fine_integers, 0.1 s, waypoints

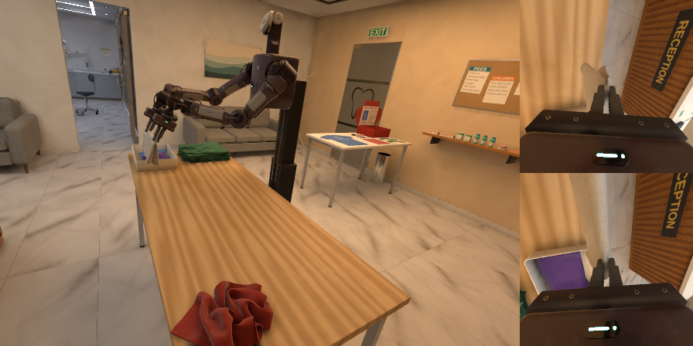R 708 -145 1062, 44 11 -89, 87 21 45, 8. L 661 46 1062, 44 11 -89, 86 22 45, 8. Base. Camera 609 1395 1423, -35 -87 -36, -94 33 11
70793,-14516,106152,17301,22102,5305,798,66142,4579,106199,17214,22128,5244,805,0,0,0

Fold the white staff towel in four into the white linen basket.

70790,-14616,106114,17301,22035,5337,608,66042,4401,106227,17162,22149,5288,518,1726,-10740,-252
